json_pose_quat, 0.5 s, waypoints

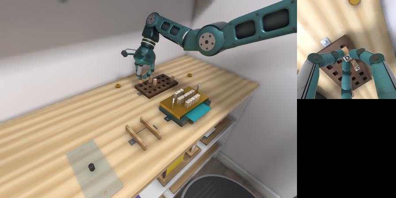R 644 125 880, 22 1 -97, 55 -83 11, 13, tips 0 -14 152, 13 7 152, -13 8 153. Base. Camera 95 487 1261, 62 -47 -63, -58 -81 2
{"arm": {"position": [0.644, 0.125, 0.880], "rotation": [0.026, 0.950, 0.291, 0.110], "gripper": 0.013, "thumb": [0.000, -0.014, 0.152], "index": [0.013, 0.007, 0.152], "middle": [-0.013, 0.008, 0.153]}, "base": [0.000, 0.000, 0.000]}

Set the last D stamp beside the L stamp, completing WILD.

{"arm": {"position": [0.582, 0.094, 0.927], "rotation": [0.053, 0.992, 0.049, 0.103], "gripper": 0.000, "thumb": [0.000, -0.009, 0.150], "index": [0.006, 0.004, 0.148], "middle": [-0.005, 0.002, 0.148]}}
